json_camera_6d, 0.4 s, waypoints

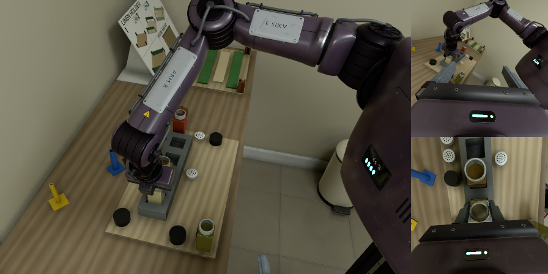R -132 135 872, 1 44 90, 98 19 -10, 44. L 20 188 434, 1 -57 82, 92 -31 -22, 110. Camera 805, 7 -71 -70
{"right": {"position": [-0.132, 0.135, 0.872], "rotation": [0.219, -0.878, 0.426, 0.976, 0.194, -0.102], "gripper": 0.044}, "left": {"position": [0.020, 0.188, 0.434], "rotation": [-0.381, -0.759, -0.527, 0.925, -0.308, -0.224], "gripper": 0.110}}

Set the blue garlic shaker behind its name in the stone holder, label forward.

{"right": {"position": [-0.132, 0.135, 0.874], "rotation": [0.218, -0.879, 0.425, 0.976, 0.193, -0.102], "gripper": 0.058}, "left": {"position": [0.021, 0.187, 0.434], "rotation": [-0.380, -0.760, -0.527, 0.925, -0.308, -0.224], "gripper": 0.110}}
